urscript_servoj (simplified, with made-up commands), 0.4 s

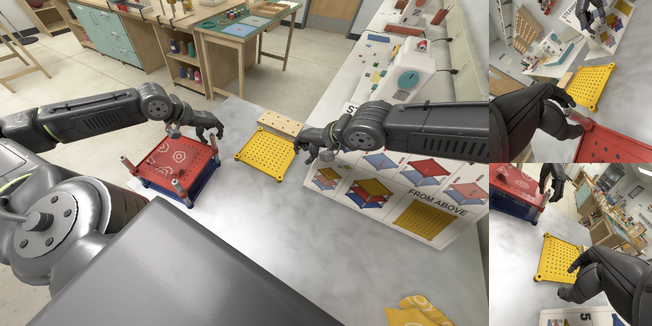R joints 116 17 -122 106 93 -28 27, 466 62 167, -3 -2 -100, 46 88 -3, 18, tips 13 18 104, 13 61 105, 5 37 62, -8 34 55, -19 34 49. L joints 103 103 -110 130 85 -44 -3, 394 341 151, 8 -5 -100, -86 50 -9, 32, tips 13 -17 105, 20 -62 105, 5 -62 105, -8 -34 55, -18 -33 50. Torso joints 701. Base. Head 32 54. Camera 115 41 561, 50 31 -81, 53 -85 0
right: servoj([2.0170, 0.2969, -2.1339, 1.8467, 1.6253, -0.4880, 0.4720])
right: rq_move(197)
right: set_thumb([0.013, 0.018, 0.104])
right: set_index([0.013, 0.061, 0.105])
right: set_middle([0.005, 0.037, 0.062])
right: set_ring([-0.008, 0.034, 0.055])
right: set_little([-0.019, 0.034, 0.049])
left: servoj([1.7936, 1.8017, -1.9151, 2.2721, 1.4842, -0.7689, -0.0545])
left: rq_move(153)
left: set_thumb([0.013, -0.017, 0.105])
left: set_index([0.020, -0.062, 0.105])
left: set_middle([0.005, -0.062, 0.105])
left: set_ring([-0.008, -0.034, 0.055])
left: set_little([-0.018, -0.033, 0.050])
set_torso([0.701])
set_base([0.000, 0.000, 0.0000])
set_head([0.5588, 0.9438])

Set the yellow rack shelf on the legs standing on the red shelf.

right: rq_move(198)
right: set_thumb([0.013, 0.017, 0.104])
right: set_index([0.012, 0.061, 0.105])
right: set_little([-0.018, 0.034, 0.049])
left: servoj([1.8341, 1.8045, -1.8054, 2.2807, 1.5723, -0.8896, -0.0505])
left: set_ring([-0.009, -0.034, 0.055])
left: set_little([-0.017, -0.033, 0.049])
set_base([0.000, 0.000, 0.0001])
